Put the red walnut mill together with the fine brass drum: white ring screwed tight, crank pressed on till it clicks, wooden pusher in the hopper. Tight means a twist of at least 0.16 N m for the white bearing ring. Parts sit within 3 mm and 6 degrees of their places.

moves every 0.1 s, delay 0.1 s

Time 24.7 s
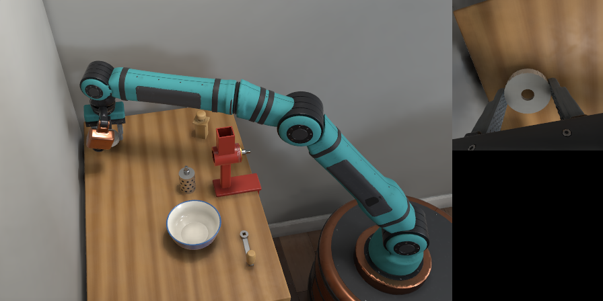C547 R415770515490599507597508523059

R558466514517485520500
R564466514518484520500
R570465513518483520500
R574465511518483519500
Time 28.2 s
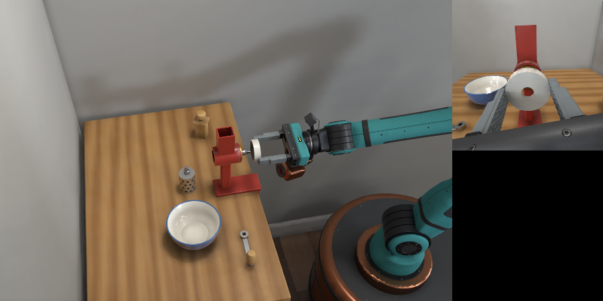C547 R520744477402501480480481596058

hold
R497499499
R492499498
R484499497500499500500
R478499496
R476499495
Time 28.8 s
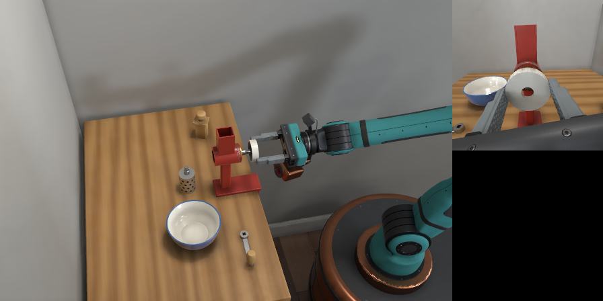C547 R518744476402501480480482596058

R478499495
R484499497
R489499498
hold
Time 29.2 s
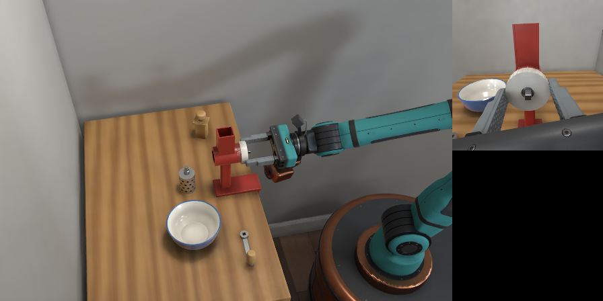C547 R511744475402501479480482596059

hold
hold
hold
R499499500488500497500
R499499500473500494500
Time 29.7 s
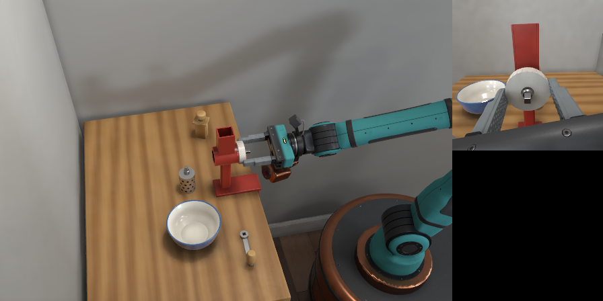C547 R510744475402500479480481596058

R499499500454500491500
R499499500441500488500
R499499500432500486500
R499499500428500486500
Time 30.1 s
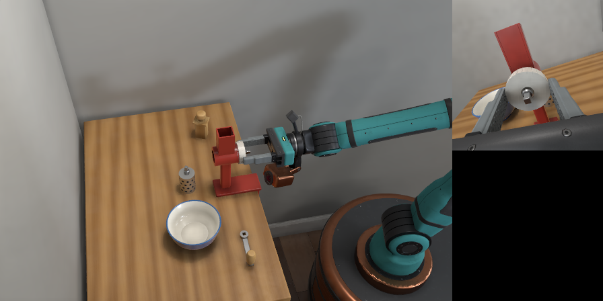C547 R510744475402500479480519596058

R499499500426500485500
R499499500426500485500
R499499500425500485500
R499500500425500485500
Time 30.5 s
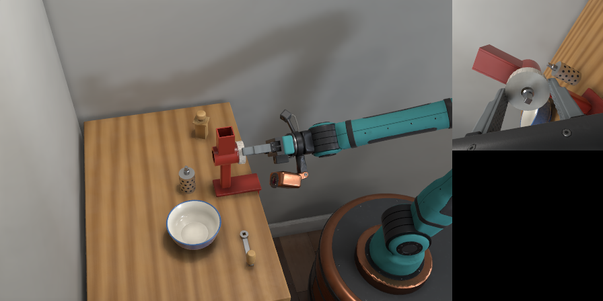C547 R510744475402500479488582556058

R499500500425500485500
R499500500425500485500
R499500500426500485500
R499500500426500485500
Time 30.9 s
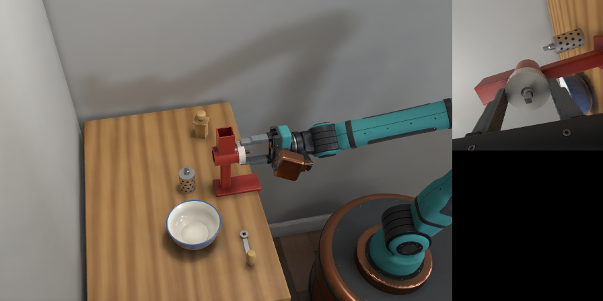C547 R510744475402499480503598482058

R499500500426500485500
R499500500425501485500
R499500500425501485500
R499500500425501485500
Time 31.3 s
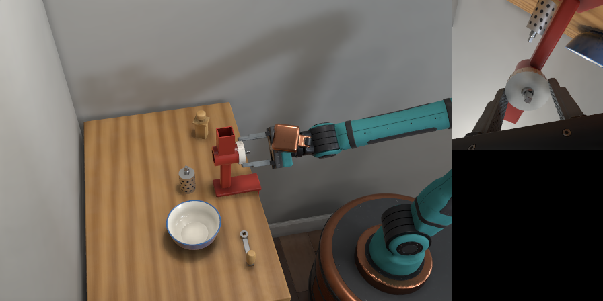C547 R510744475402500480517548414058

R499500500425501485500
R499500500425501485500
R499499500425501485500
R499499500426501485500
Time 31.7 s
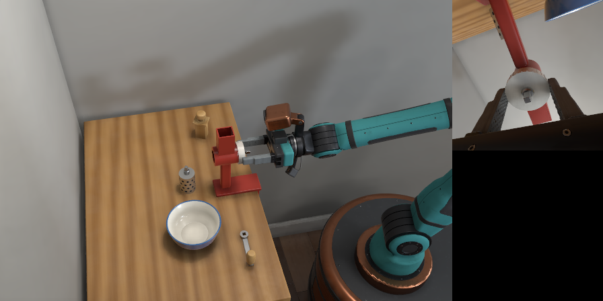C547 R510744475402500481519480404058

R499499500426500484500
R499499500426500484500
R499499500425500484500
R499499500425500484500
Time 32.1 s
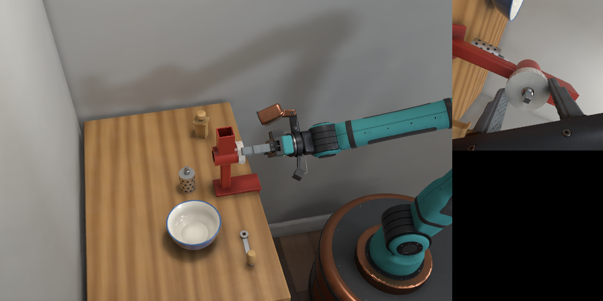C547 R510744475402500480510416446058

R499499500425500484500
R499499500427500485500
R499499500433500486500
R499499500442500488500
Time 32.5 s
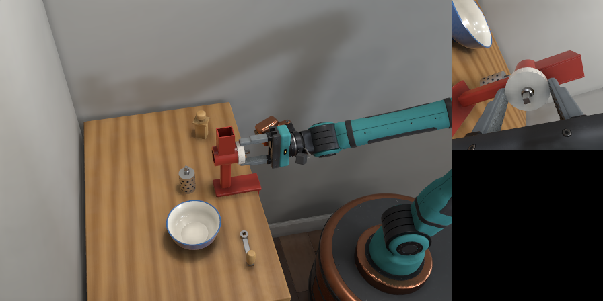C547 R510744475402501480495402521058

R499499500457500491500
R499499500473500494511
R499499500492500498500
R499499500510500502500
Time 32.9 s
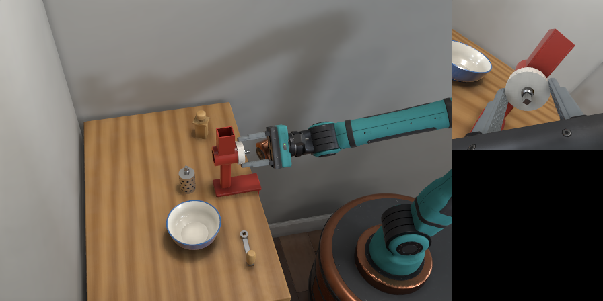C547 R509744475402501480486427566064

R500499500532500507500
R501499500550499511500
R501499500563499513500
R501499500570499515500
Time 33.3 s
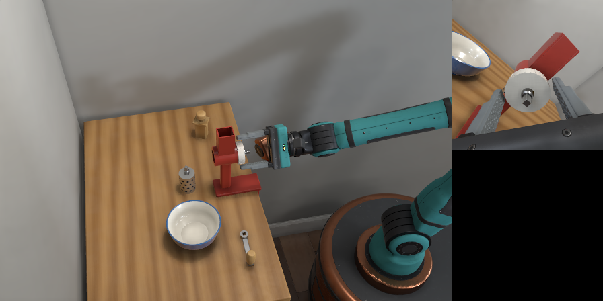C547 R509744474402501480489413549069

R501499501572500515500
R501500501573500516500
R500500501573500516500
R500499500573499516500
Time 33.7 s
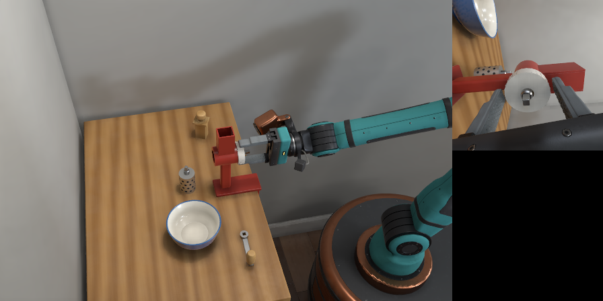C547 R509744474402501480504403477069

R500499500573499515500
R501499500573499515500
R501499501573500515500
R501499501573499516500
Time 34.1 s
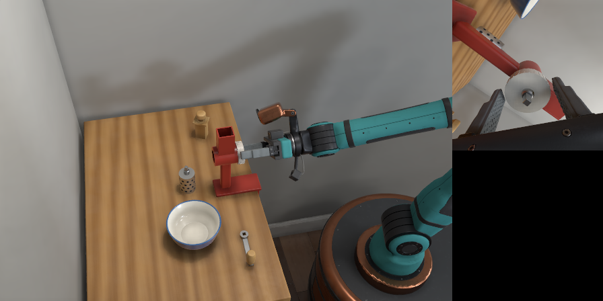C547 R509744474402501480517448416069

R500499500573499516500
R500499500573499515500
R500499500573500515500
R501499500573500515500
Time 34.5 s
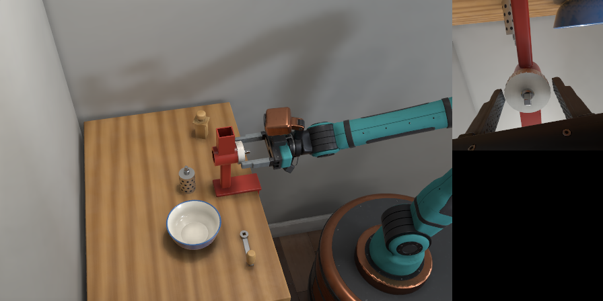C547 R509744474402501480519533407069

R501499500573499515500
R501499501573499515500
R500499501573499515500
R500499501573500516500
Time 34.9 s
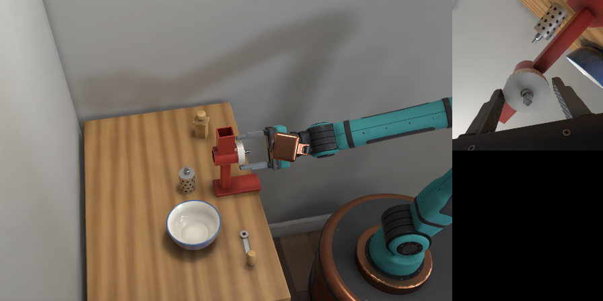C547 R509744474402501480511585449069

R500499500573500515500
R501499500573500515500
R501498500573500515500
R501499500573500515500
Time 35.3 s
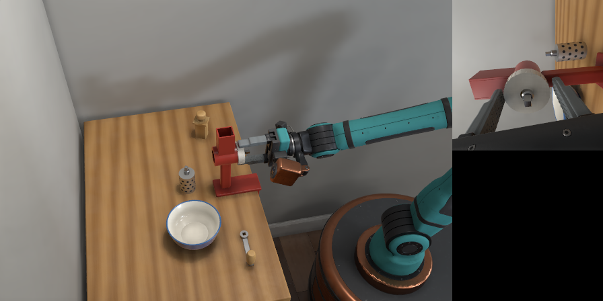C547 R508744474402500480494595532069

R501499500573500515500
R500499500573500515500
R500499500574500515500
R500499501572500515500
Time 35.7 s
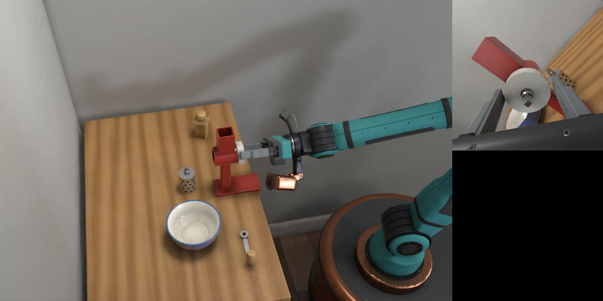C547 R508744474402500480483552584069

R501499501566500513500
R501498501556500511500
R501498500538500508500
hold
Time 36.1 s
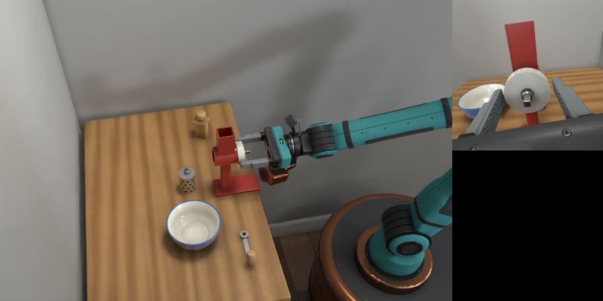C547 R508744474402500480480476595069

R501499500509500502500
hold
hold
hold
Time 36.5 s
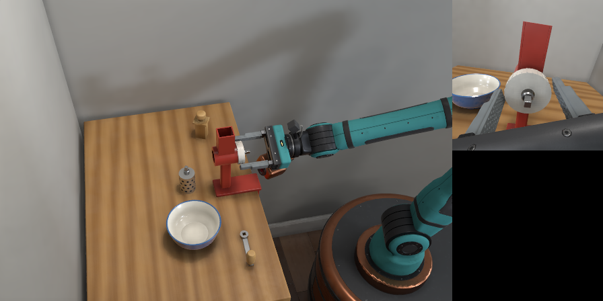C547 R508744474402500480481464591069

R501499501486500497484
R501499501471500494500
R501499501452500491500
R501499500439501488500
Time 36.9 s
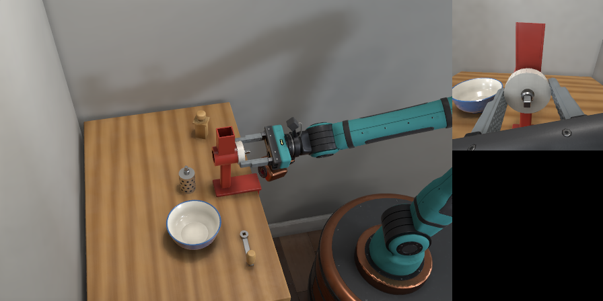C547 R508744474402500480480485597059

R501499500430500486500
R501499500426500485492
R501499500425500484500
R501499500424500484500
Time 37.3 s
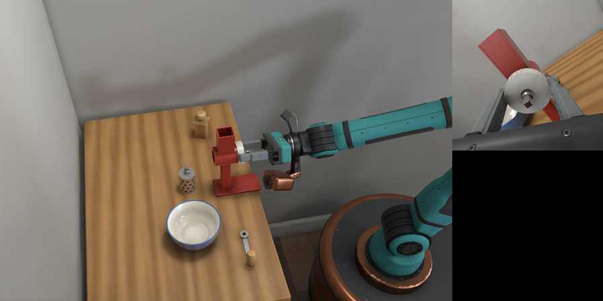C547 R508744474402500480483549585059

R501499500424500484500
R501499501424500485500
R501499501424500485500
R501499501424500485500
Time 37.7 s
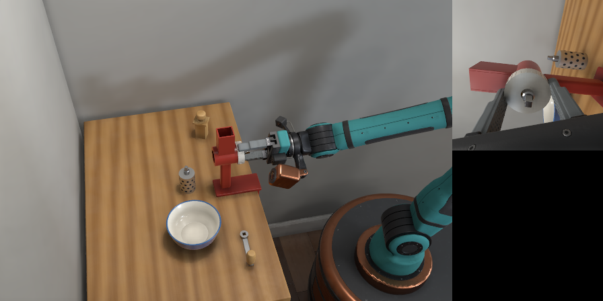C547 R508744474402500480495597523059

R501499501423500484500
R501499501423500484500
R501500501423500485500
R501500501424500485500
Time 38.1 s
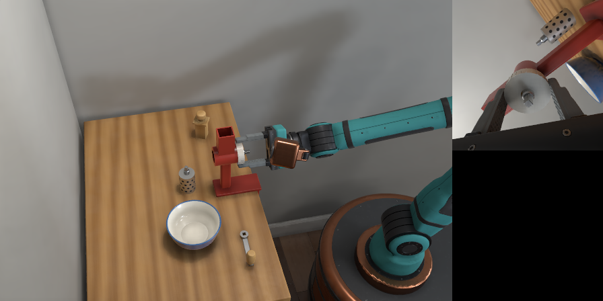C547 R508744474402500480511584446059

R501500500424500485500
R501500500424500484500
R501500500423500484500
R501500500423500484500
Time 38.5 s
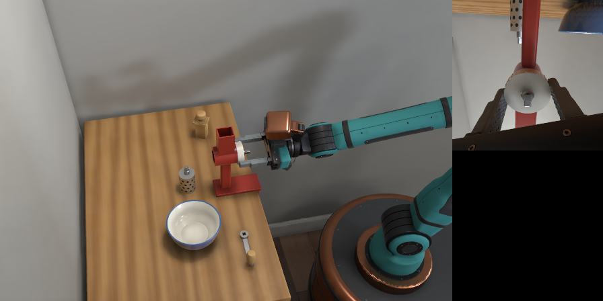C547 R508744474402500480520517404059

R501500500424500484500
R501500500424500484500
R501500500424500484500
R501500500424500484500
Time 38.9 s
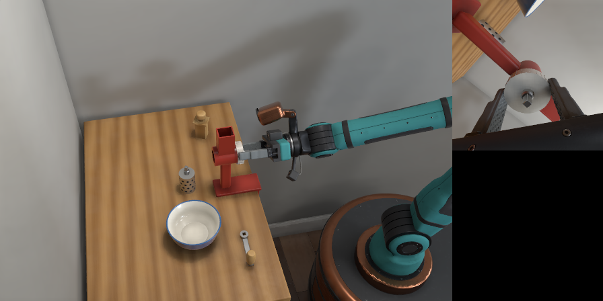C547 R508744474402500480516440422059

R501500500424500484500
R501500500424500484500
R501500500423500484500
R501499500425500485500
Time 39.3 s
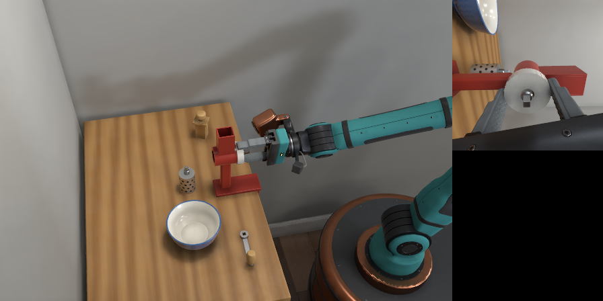C547 R507744474402500480502401490059

R501499500431500486500
R501499500441500488500
R501499500456500491500
R501499500473500495510
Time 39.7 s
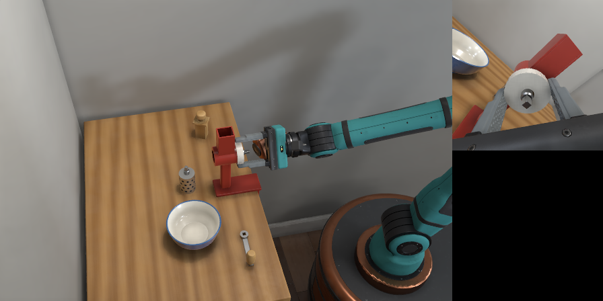C547 R507744474402500480488419557059

R501499500492500499500
R501499500510500502500
R501499501530500506500
R501499501547500510500
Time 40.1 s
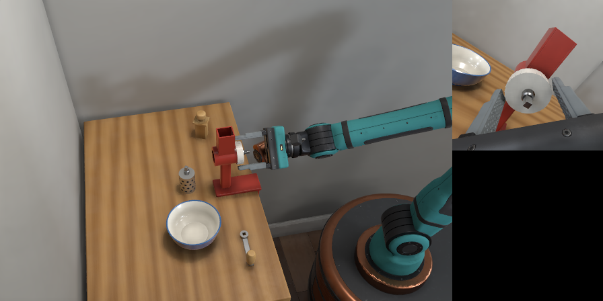C547 R507744474402500480487425564069

R501499501559500512500
R501499500564500513500
R501499500566500514500
R501498500566500514500
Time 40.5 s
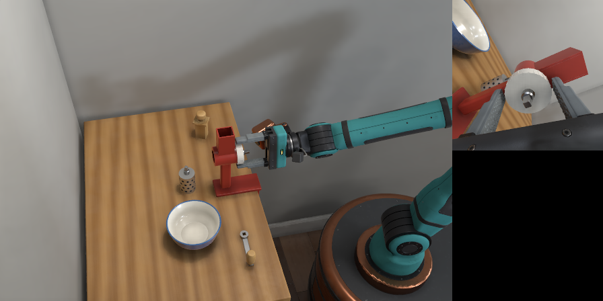C547 R507745474402500480497401511069

R501499501567500514500
R501499501565500514500
R501499501560500513500
R501499500551500511500
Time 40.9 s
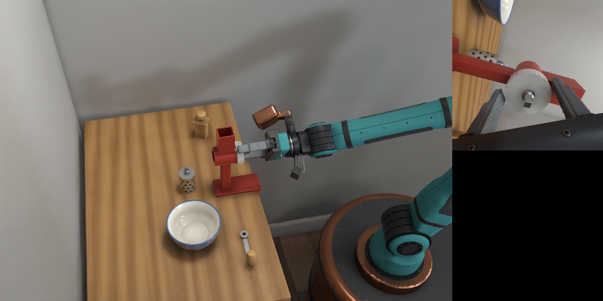C547 R507744474402500480511417445069

R501499500535500507500
hold
R501499500508500502500
hold
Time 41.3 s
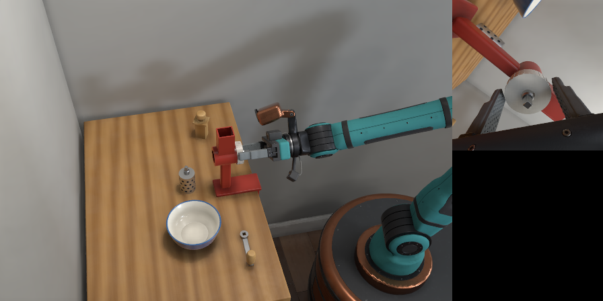C547 R507744474402500480516444418069

hold
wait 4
R502498501
hold
hold
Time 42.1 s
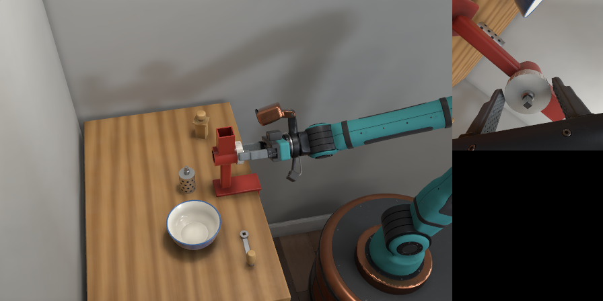C547 R507744474402500480517445418069

hold
R501499500
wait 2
R501499500494500499485
R501499500484500497500
R501498500465500493500
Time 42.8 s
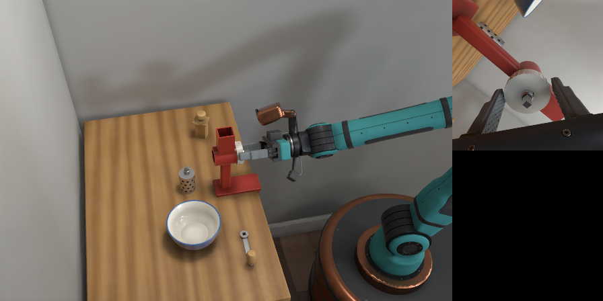C547 R508744474402500480517445418059

R501498500447500489500
R501499500434500486492
R501499500429500486500
R501499500433500486500
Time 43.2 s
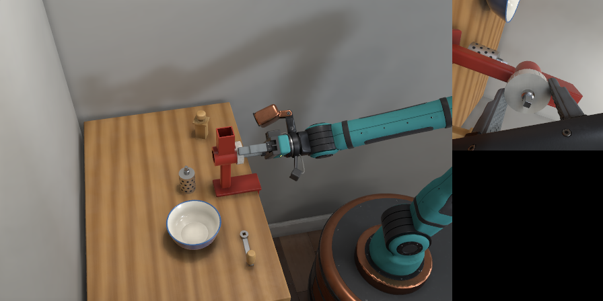C547 R508744474402500480510414451059

R501499500440500488500
R501499500449500490500
R501499500457500491500
R501499501470500494500
